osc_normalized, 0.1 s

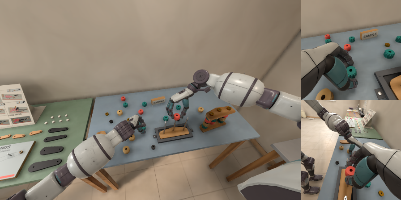R 525 -297 965, -39 14 -91, 35 94 0, 32, tips 22 32 153, 34 84 155, 9 85 155. L 601 -94 807, 1 -43 -90, -100 -1 -1, 50, tips 21 -23 153, 34 -93 155, 9 -94 154. Camera 139 -22 1527, 69 -19 -70, -27 -96 0

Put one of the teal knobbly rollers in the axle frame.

[-0.002, 0.001, -0.094, 0.000, 0.000, 0.000, 0.71, 0.000, 0.000, 0.000, 0.000, 0.000, 0.000, 0.000, 0.000, 0.000, 0.000, 0.000, 0.000, 0.000, 0.000, 0.000, 0.39, 0.000, -0.023, 0.000, 0.000, 0.021, 0.000, 0.000, 0.023, 0.000]
